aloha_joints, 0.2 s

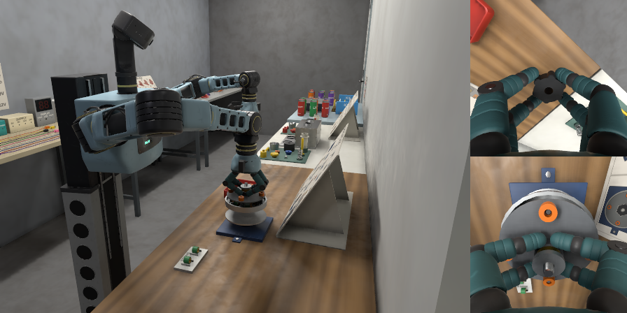R joints 111 34 -112 105 -76 76 -105, 450 -111 104, 0 0 -100, 99 -16 0, 3, tips 19 -10 108, 19 10 108, -19 13 108, -19 -13 109. L joints 138 81 -125 114 -78 99 151, 397 367 183, 0 0 -100, -49 87 0, 18, tips 19 15 129, 19 -20 131, -19 -15 129, -19 20 131. Torso joints 644. Base. Camera 570 -1043 517, -15 94 -30, 99 16 0
[2.416, 1.409, -2.188, 1.992, -1.366, 1.720, 2.638, 0.17, 0.019, 0.015, 0.129, 0.019, -0.020, 0.131, -0.019, -0.015, 0.129, -0.019, 0.020, 0.131, 1.941, 0.600, -1.963, 1.832, -1.319, 1.329, -1.840, 0.03, 0.019, -0.010, 0.108, 0.019, 0.010, 0.108, -0.019, 0.013, 0.108, -0.019, -0.013, 0.109, 0.644, 0.000, 0.000, 0.000]

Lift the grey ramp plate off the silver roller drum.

[2.416, 1.410, -2.188, 1.993, -1.366, 1.720, 2.638, 0.03, 0.019, 0.014, 0.129, 0.019, -0.011, 0.129, -0.019, -0.013, 0.129, -0.019, 0.012, 0.128, 1.978, 0.606, -1.929, 1.825, -1.278, 1.379, -1.850, 0.00, 0.019, -0.007, 0.106, 0.019, 0.006, 0.105, -0.019, 0.007, 0.104, -0.019, -0.006, 0.104, 0.644, 0.000, 0.000, 0.000]
